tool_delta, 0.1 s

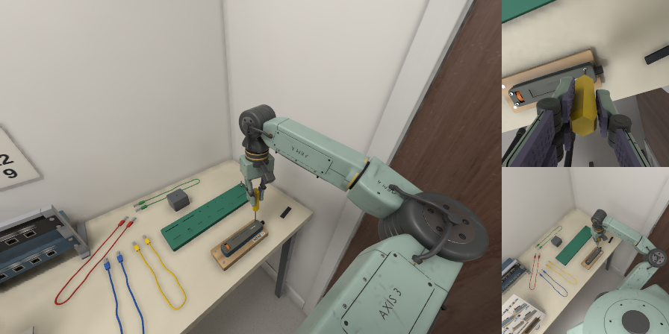R 16 405 427, 0 100 0, 92 0 39, 20. Base. Camera 567, 0 57 82, 100 0 0

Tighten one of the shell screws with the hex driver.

R500500500500500495480
